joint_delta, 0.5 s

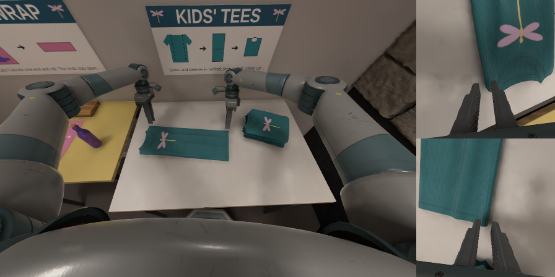R joints 79 15 -98 66 -81 87 -39, 635 -80 55, -31 1 -95, 95 -1 -31, 19. L joints 77 38 -92 65 93 -92 -64, 647 362 55, -31 0 -95, -95 1 31, 20. Torso joints 755. Base. Head 3 56. Camera 129 5 668, 55 3 -83, 5 -100 0

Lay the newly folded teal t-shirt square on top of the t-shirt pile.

R519512499552489480645506 L518549492622502531680503 B500500500
